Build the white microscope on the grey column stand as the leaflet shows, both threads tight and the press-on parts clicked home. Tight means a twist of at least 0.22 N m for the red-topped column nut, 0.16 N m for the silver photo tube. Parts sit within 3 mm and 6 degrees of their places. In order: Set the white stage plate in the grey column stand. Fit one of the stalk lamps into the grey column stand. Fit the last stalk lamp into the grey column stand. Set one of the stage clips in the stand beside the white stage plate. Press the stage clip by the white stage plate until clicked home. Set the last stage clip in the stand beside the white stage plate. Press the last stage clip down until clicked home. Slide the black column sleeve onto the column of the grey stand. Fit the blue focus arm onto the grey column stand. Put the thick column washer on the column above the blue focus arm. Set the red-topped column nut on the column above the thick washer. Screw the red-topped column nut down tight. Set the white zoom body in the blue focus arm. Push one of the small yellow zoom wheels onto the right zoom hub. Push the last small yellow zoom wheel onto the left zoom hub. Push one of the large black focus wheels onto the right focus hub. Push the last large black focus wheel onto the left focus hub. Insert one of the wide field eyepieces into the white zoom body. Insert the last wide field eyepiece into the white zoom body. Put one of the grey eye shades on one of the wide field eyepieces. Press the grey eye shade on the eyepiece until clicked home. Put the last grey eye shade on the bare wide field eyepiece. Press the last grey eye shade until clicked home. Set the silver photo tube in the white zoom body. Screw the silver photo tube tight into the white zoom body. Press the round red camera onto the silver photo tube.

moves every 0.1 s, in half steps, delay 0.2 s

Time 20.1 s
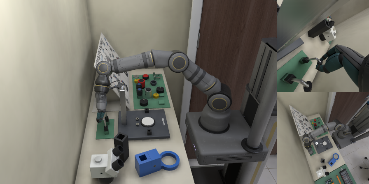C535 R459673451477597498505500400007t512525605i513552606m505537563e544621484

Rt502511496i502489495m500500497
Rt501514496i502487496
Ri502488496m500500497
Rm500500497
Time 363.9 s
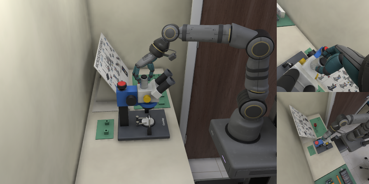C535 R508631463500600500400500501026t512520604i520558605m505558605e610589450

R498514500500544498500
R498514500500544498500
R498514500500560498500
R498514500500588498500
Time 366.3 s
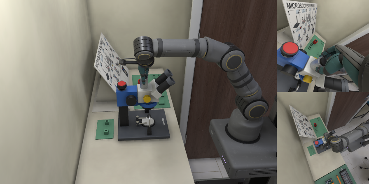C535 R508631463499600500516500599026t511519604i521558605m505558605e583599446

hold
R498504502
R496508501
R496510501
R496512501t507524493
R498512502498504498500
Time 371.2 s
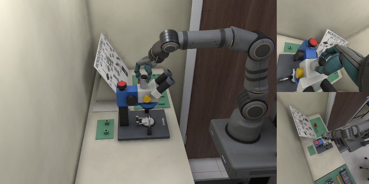C535 R507630463499600500426499567026t513519604i520557605m505558605e607589449

R497516504498522498500t502524493m500490497
R499514504498528498500t503525492i498488497m500489497
R499514504500524498500
hold
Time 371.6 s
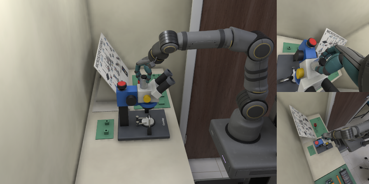C535 R507630463499600500432499573026t511519604i520557605m505559605e605590449

hold
hold
Rt506524493
R500514502498508498500
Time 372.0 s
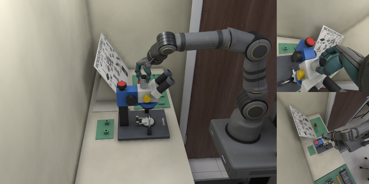C535 R507630463499600500438499578026t510519604i520557605m506559605e604590449

R500516502498514498500
hold
R500516502500508498500t507523493m499489496
R500514502
hold
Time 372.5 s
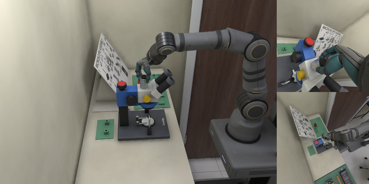C535 R507631463499600500442500581026t510520604i520557605m505559605e603590449

Rt508524492
hold
R500514502498506498500t509525492i498487496m500488496
R500514502498510498500
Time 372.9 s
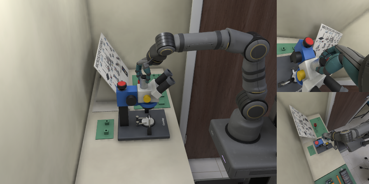C535 R507631463499600500443499582026t510520604i520557605m505559605e603590449

R500514502500514498500
R498514502500514498500
hold
R498514502498506498500
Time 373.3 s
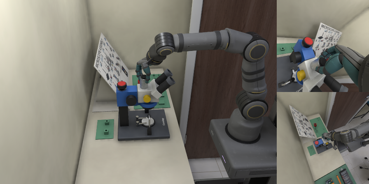C535 R507631463499600500447499585026t511520604i521557605m505559605e601591448

R500514502
hold
hold
hold
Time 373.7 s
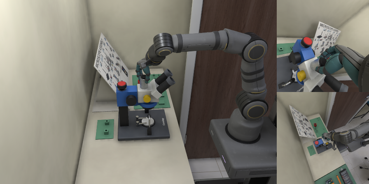C535 R507631463499600500449500586026t511520604i521557605m505559605e601591449

hold
Rt509525491
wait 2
R498514502500490498500
R498514502500482498500t509526491i497486496
R498514502500482498500
Rt506521494i498489497m500491497
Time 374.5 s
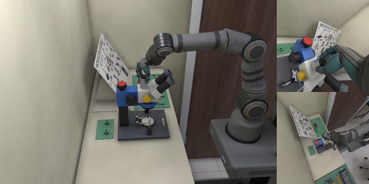C535 R507631463499600500446499584026t512519604i520557605m505559605e602590449

Rt501507498i500496499m500497499
Rt498500500i501500500m500501500
Rt499499500i500501500m500502500
Rt499499500i500502500m500502500
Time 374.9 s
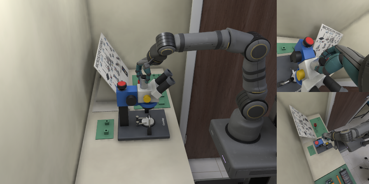C535 R507631463500600501441499581028t514518604i521558605m505559605e603590449

Rt499499500i500503500m500503500
Rt499495500i500506500m500506500
Rt499492500i500508500m500508500
Rt500494500m500506500
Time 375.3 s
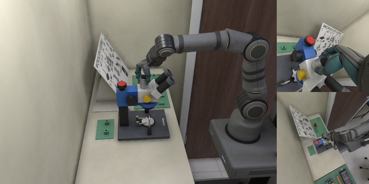C535 R507632463500600500441500581034t513515604i521562605m505563605e603590449

hold
hold
Ri499501500
hold
